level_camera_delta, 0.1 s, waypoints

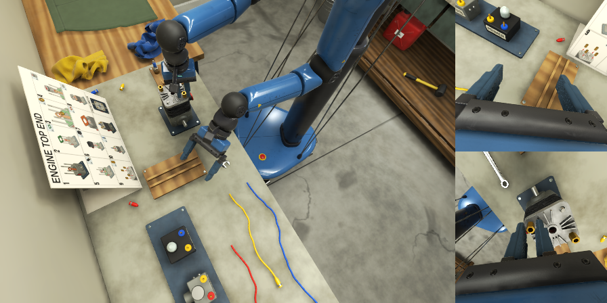R -124 678 509, 0 100 0, -99 0 -17, 19. L -71 726 264, -49 65 -58, -76 0 65, 94. Base. Camera 853, 3 92 40, 100 -3 0

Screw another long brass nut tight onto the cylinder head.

R500500500500418500500 L499500501 B500500500
